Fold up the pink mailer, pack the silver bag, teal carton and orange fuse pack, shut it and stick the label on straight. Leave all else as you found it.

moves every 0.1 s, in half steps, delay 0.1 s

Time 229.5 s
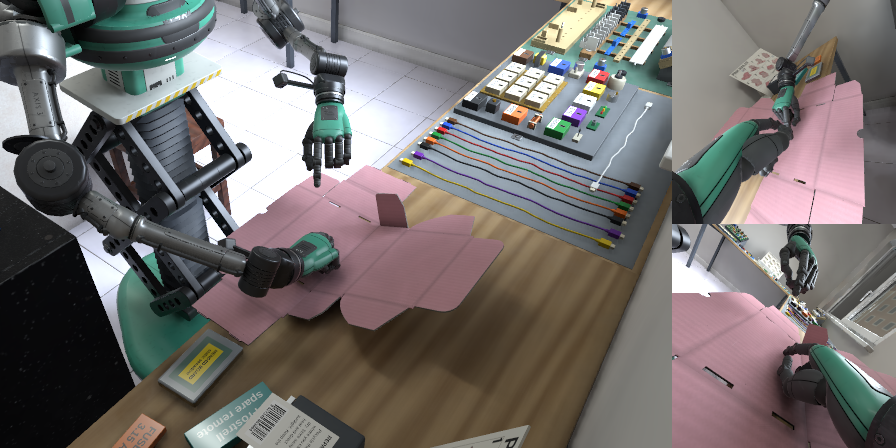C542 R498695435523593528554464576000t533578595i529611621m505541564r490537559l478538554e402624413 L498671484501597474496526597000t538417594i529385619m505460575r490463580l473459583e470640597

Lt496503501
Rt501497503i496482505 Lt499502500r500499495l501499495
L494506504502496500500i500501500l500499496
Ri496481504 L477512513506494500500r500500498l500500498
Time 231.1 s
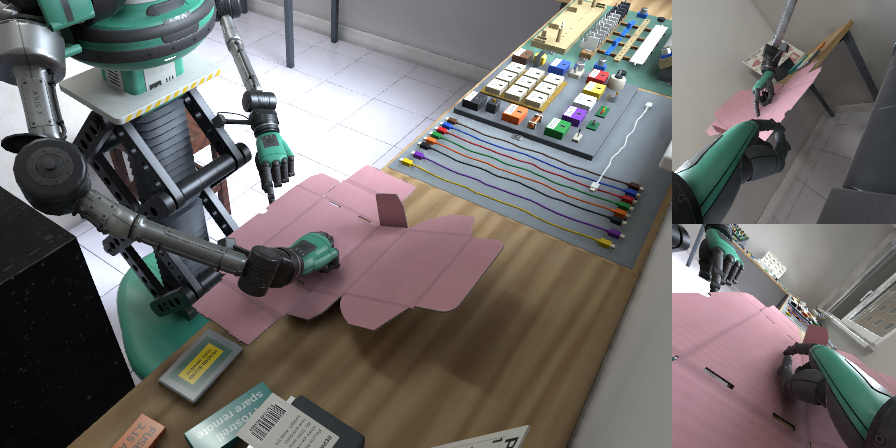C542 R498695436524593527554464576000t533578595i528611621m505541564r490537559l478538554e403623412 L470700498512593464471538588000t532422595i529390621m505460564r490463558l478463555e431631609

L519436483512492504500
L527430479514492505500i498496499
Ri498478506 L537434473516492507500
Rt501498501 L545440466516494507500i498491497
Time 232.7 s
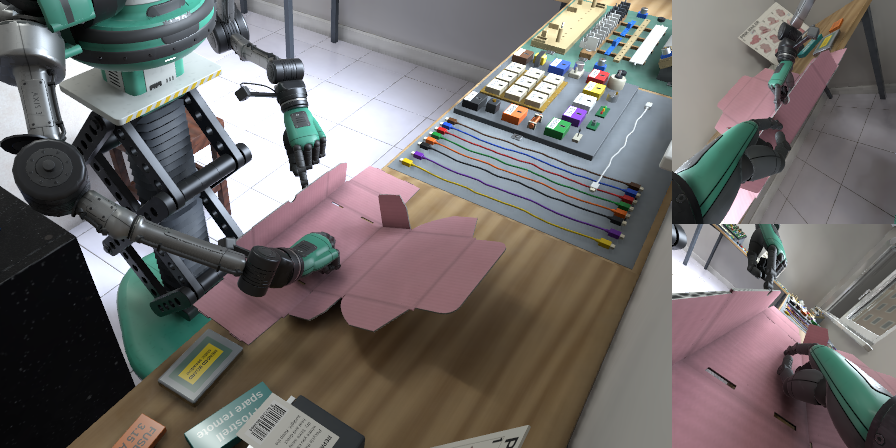C542 R498695435524593527555464575000t533578594i528611621m505541564r490537559l478538554e402623412 L487680495506599486466515593000t532422595i528383618m505460564r490463558l478463555e436644595

Rt499498502i501475506 L545516588504504502500i501500500e525444573
L545516586504504502500i501504502e524442565
L537514573504504502500i501505502e522448553
Ri501475506 L530512555i500506502
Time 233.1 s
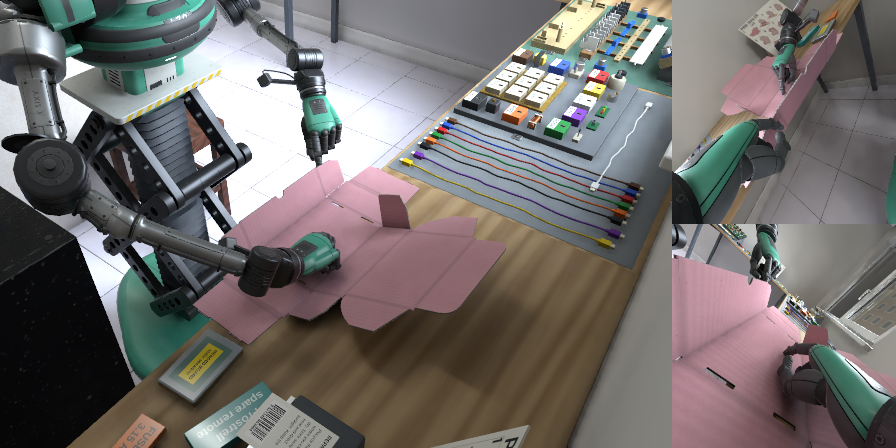C542 R498695435524593527555464575000t532578594i529611621m505541564r490537559l478538554e402623412 L495683514504599488469513594000t532422595i529386620m505460564r490463558l478463555e441632611

L519508531502502500500
Ri501474506 L510502510
L504500500
hold
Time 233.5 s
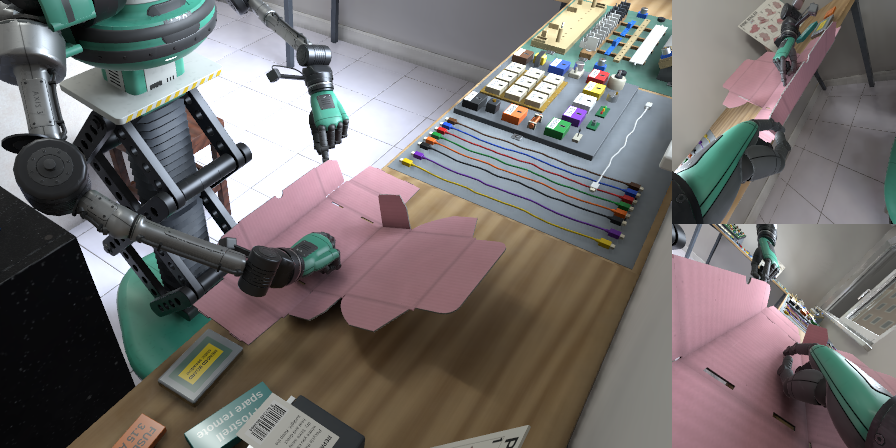C542 R499695435524593527555464575000t532578595i529611621m505541564r490537559l478538554e402623412 L498685520504599488470512595000t532422595i528390621m505460564r490463558l478463555e444626616

hold
Rt500499502
Ri500474505
L500502498
Rt500499501
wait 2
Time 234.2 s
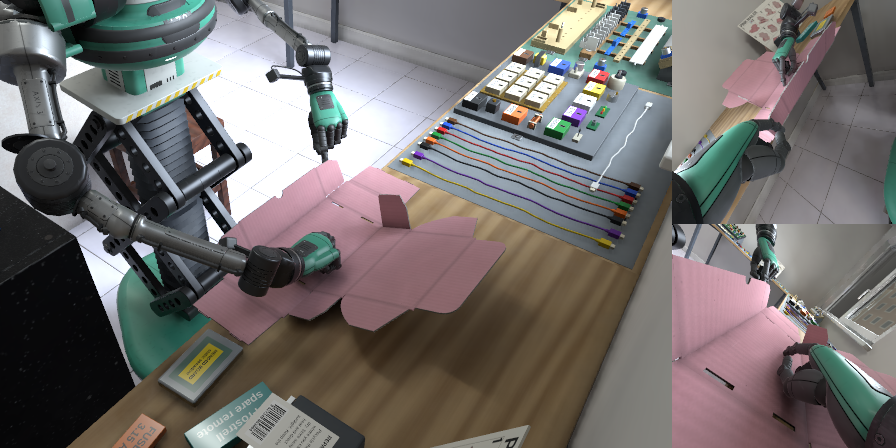C542 R499695435524593527555464575000t532578595i529610621m505541564r490537559l478538554e402623412 L498685520504599489470512595000t532422595i528390621m505460564r490463558l478463555e444626616

L519490479508490502500
L537478461512482504500
L544474450510484504500
L540480447506494502500
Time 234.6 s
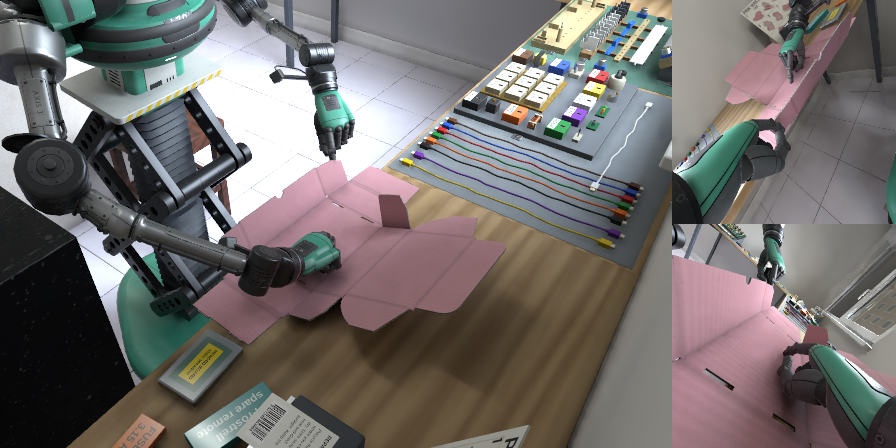C542 R499695436524593527555464575000t532578595i529610621m505541564r490537559l478538554e403623412 L502682515503600494462507592000t532422595i529391621m505460564r490463558l478463555e446632611

Rt501500500 L530484441502502502500
Ri499474506 L520486439500506500500
L502488438496514498500
L484490441492522498500i501498500
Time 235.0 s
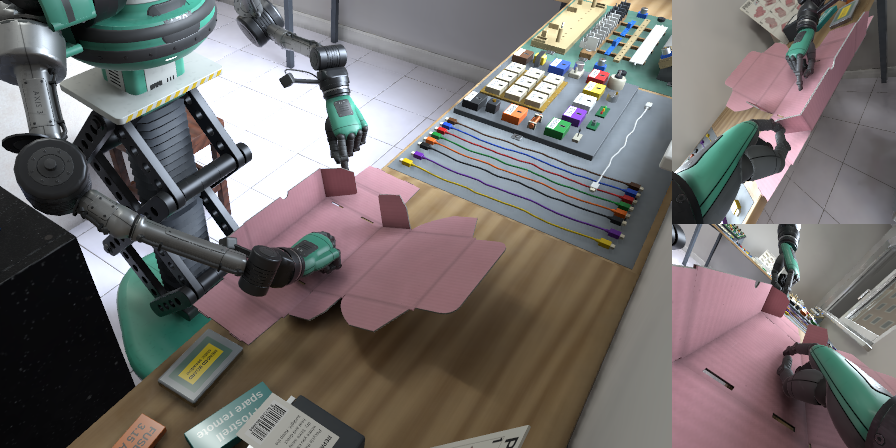C542 R499695435524593527555464575000t533578595i529610621m505541564r490537559l478538554e403623412 L507678503502600496464505593000t532422595i528392622m505460564r490463558l478463555e457640601

L468494451492530500500
L455502464492532500500i501497499e514502495
Rt499500500 L447512482496530500500e500498506
L450514494498524500500i501497499
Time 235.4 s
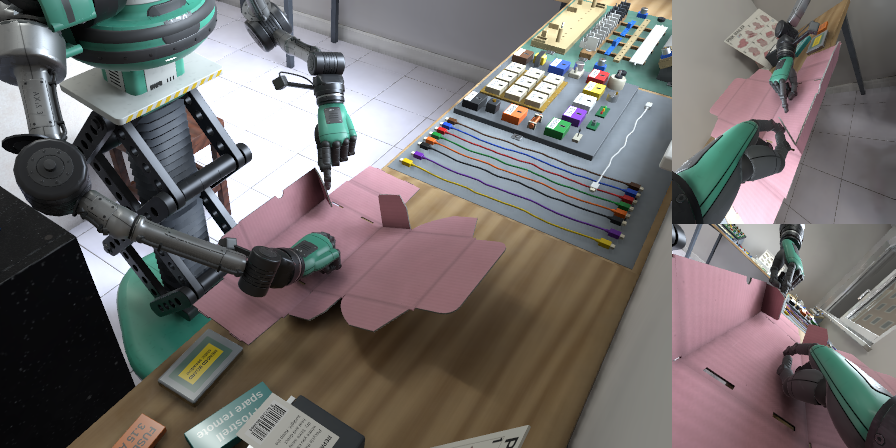C542 R499695435524593527555464575000t533578595i529611621m505541564r490537559l478538554e402623412 L500678494502599490484510598000t532422595i528391622m505460564r490463558l478463555e462642597

L494488498
L544464502498500502500
L574464515i501499499
Ri500472506 L579480533i500502500
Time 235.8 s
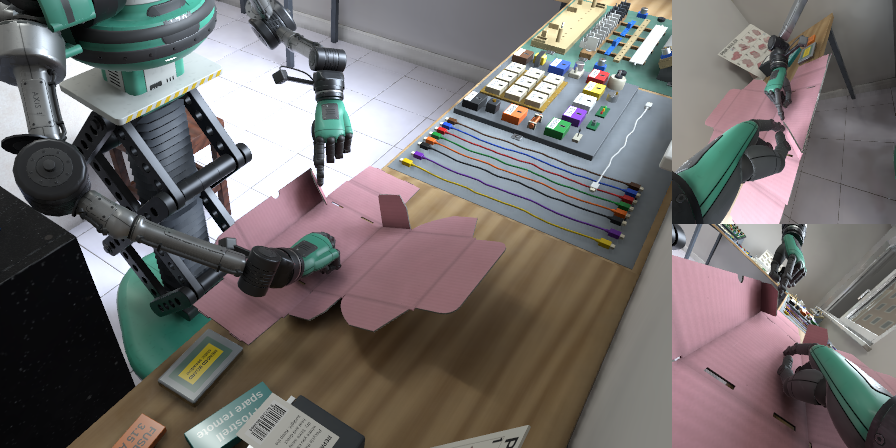C542 R498695435524593527555464575000t532578595i529611621m505541564r490537559l478538554e402623412 L499675494501599489491511599000t532422595i529388621m505460564r490463558l478463555e465641598

L572496549500498500500
Rt500499500 L564510560e499476530
L547526570496498500500e477478537
L531536575492498500500e460478543
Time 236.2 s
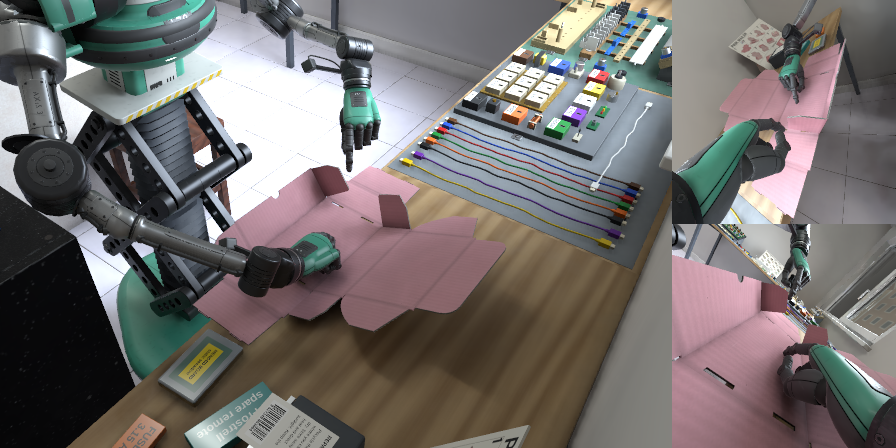C542 R499695435524593527555464575000t532578594i529610621m505541564r490537559l478538554e402623412 L515674505501599488490512599000t532422595i529390621m505460564r490463558l478463555e469636603

L517544577490496498500e444480540
Rt501500500 L507548576490496498500e437484532
Ri499472505 L501554574486496497500
L502562564482496497500
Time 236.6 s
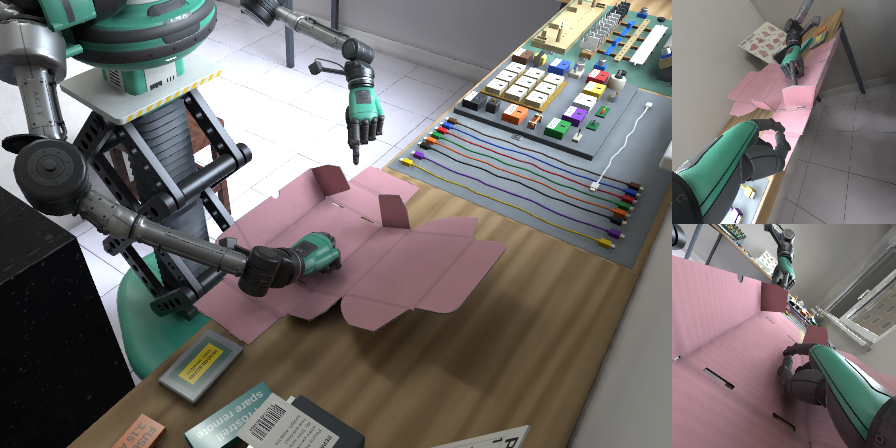C542 R499695435524593527555464575000t533578594i529610621m505541564r490537559l478538554e402623412 L518683522503598480488520597000t532422595i529390621m505460564r490463558l478463555e458632611

L504576544480494497500
L507582520478494497500
L524570491478496497500
L537544469484498497500
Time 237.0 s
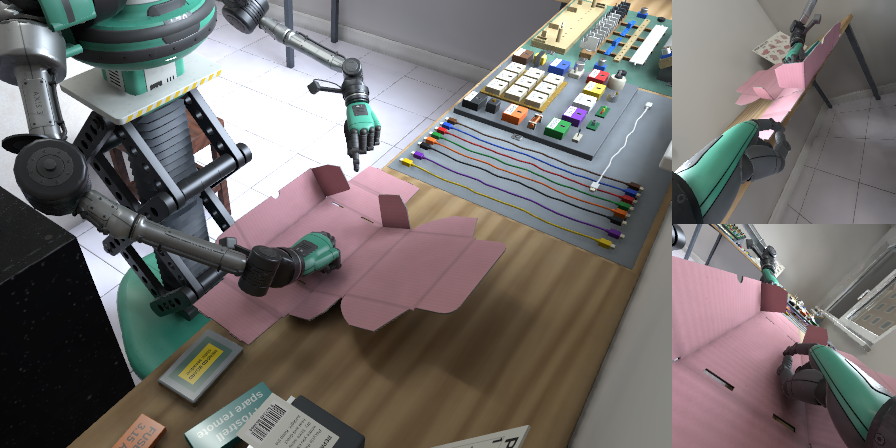C542 R499695436524593527555463575000t533578594i529609621m505541564r490537559l478538554e402623412 L519698529506593464484536592000t532422595i529390621m505460564r490463558l478463555e447635608

L533490471498498498500
L519440483508500500500
L507416482510502502500
L501416476510504502500
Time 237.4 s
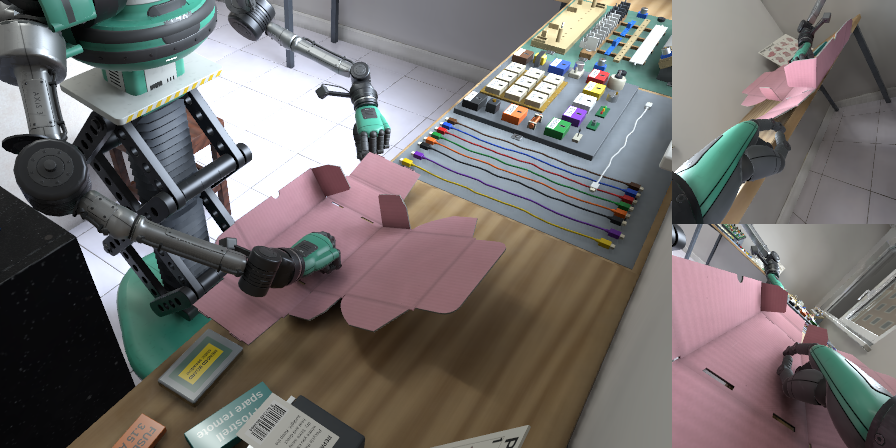C542 R499695436524593528555463575000t533578594i529610621m505541564r490537559l478538554e402623412 L524693525507593463484537591000t532422595i530391621m505460564r490463558l478463555e451638605

L499418466508506502500i498499500
Ri500473506 L498424456506508502500
L492434446504514502500i498498500
L488440440504520500500
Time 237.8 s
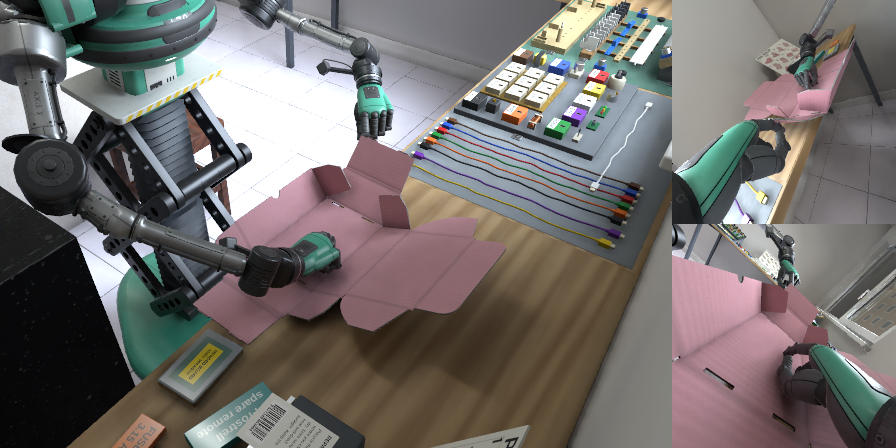C542 R499695436524593527555463575000t533578594i529610621m505541564r490537559l478538554e402623412 L523677517504595468489533594000t532422595i528391622m505460564r490463558l478463555e458633610

L482448433504518500500
L477456431506512502500i501498499
L473466425508508502500i501499499
L473472421510508500500
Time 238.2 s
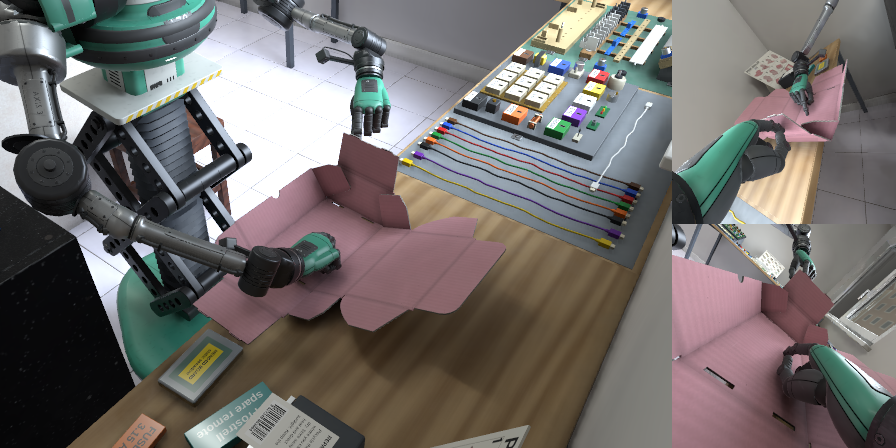C542 R499695435524593527555464575000t533578594i529610621m505541564r490537559l478538554e402623412 L518666503500596471500529596000t532422595i527391622m505460564r490463558l478463555e470632607

L473486419512510498500i501498499
L471498419512510498500
L471512417512508500500i502497499e531532423
L477514429512508500500e523530425
